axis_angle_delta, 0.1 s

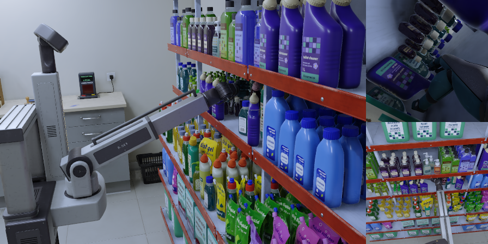R 916 134 463, 99 3 -12, -3 100 -1, 93, tips 16 -10 122, 21 104 118, 4 105 123, -12 106 119, -28 103 97. Base. Camera 167 -1565 832, 21 94 -27, 97 -23 -4

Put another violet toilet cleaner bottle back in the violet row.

position: -4.7 -1.4 1.2; rotation: 0.00 0.62 0.79 4.4; thumb: -0.1 0.4 0.0; index: 0.0 -0.2 0.1; middle: 0.0 -0.2 0.0; ring: 0.0 0.0 0.0; little: -0.1 -0.2 0.1
base: 0.0 0.0 0.0
